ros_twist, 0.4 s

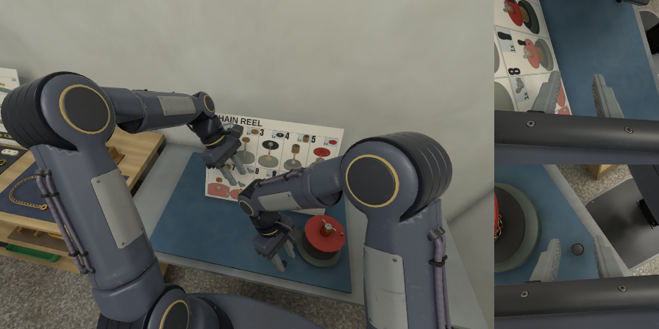R 299 -10 75, -21 -45 -87, -91 42 0, 38. L 451 177 192, -13 -49 -86, -96 26 0, 38. Base. Camera 48 25 728, 63 19 -75, 29 -96 0

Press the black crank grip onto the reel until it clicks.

right_twist: {linear: {x: 0.002, y: 0.002, z: -0.019}, angular: {x: 0.00, y: 0.00, z: 0.00}}
right_gripper: {position: 0.038}
left_twist: {linear: {x: 0.000, y: 0.000, z: 0.000}, angular: {x: 0.00, y: 0.00, z: 0.00}}
left_gripper: {position: 0.038}
cmd_vel: {linear: {x: 0.000, y: 0.000}, angular: {z: 0.000}}
